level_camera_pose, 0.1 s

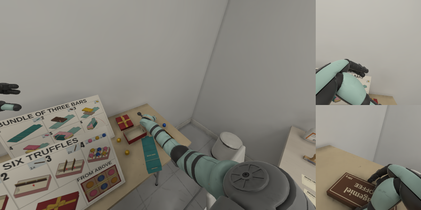R -37 605 622, -35 84 42, 77 0 64, 43, tips 14 1 104, 13 76 105, 5 37 62. L -295 128 188, 62 38 69, 74 2 -67, 81, tips 13 10 103, 18 -89 104, 3 -89 105. Base. Camera 616, 3 58 82, 100 -5 0
R491651405465584542577500564043t500500500i500500500m500500500 L426532297562538569574502433081t500500500i500500500m500500500 B500500500

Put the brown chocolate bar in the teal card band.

R491651406465584542577500564034t499506500i500493500
